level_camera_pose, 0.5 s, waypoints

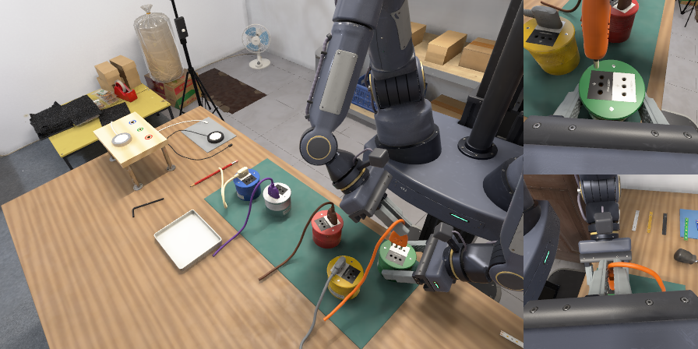R 211 541 404, 67 61 -43, -54 1 -84, 8. L 223 678 414, -66 60 45, 56 0 83, 69. Camera 709, -7 68 73, 99 11 0
R553635351567561457446501416008 L556670354434560545556500583069

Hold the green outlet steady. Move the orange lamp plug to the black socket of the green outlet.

R553643351567561457446501416000 L556670354435561545557500582060
